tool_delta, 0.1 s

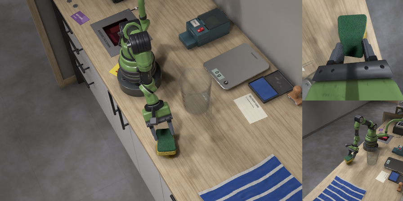R -108 1475 1024, 21 84 -49, -96 10 -25, 50. Camera 1542, -8 78 62, 99 10 0

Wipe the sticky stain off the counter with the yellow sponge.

R490512506499499503499
